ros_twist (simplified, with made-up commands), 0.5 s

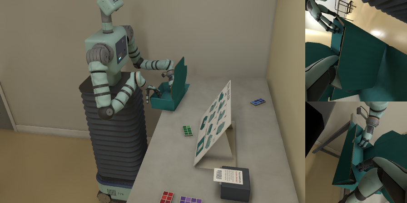R 275 -65 64, 19 -14 -97, 59 81 0, 81, tips 13 -10 103, 18 88 104, 3 87 105. L 389 144 18, 51 -3 -86, 3 100 -1, 0, tips 10 -35 103, 20 -44 104, 4 -45 104. Base. Camera 687 -1552 922, -24 84 -49, 97 23 -7

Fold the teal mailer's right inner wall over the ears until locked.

right_twist: {linear: {x: 0.066, y: -0.007, z: -0.022}, angular: {x: 0.21, y: -0.13, z: 0.47}}
right_gripper: {position: 0.067}
right_thumb: {thumb_x: 0.000, thumb_y: 0.019, thumb_z: 0.004}
right_index: {index_x: 0.000, index_y: -0.010, index_z: 0.004}
right_middle: {middle_x: 0.001, middle_y: -0.001, middle_z: 0.001}
left_twist: {linear: {x: 0.000, y: 0.000, z: 0.000}, angular: {x: 0.00, y: 0.00, z: 0.00}}
left_gripper: {position: 0.000}
left_thumb: {thumb_x: 0.000, thumb_y: 0.000, thumb_z: 0.000}
left_index: {index_x: 0.000, index_y: 0.000, index_z: 0.000}
left_middle: {middle_x: 0.000, middle_y: 0.000, middle_z: 0.000}
cmd_vel: {linear: {x: 0.000, y: 0.000}, angular: {z: 0.000}}
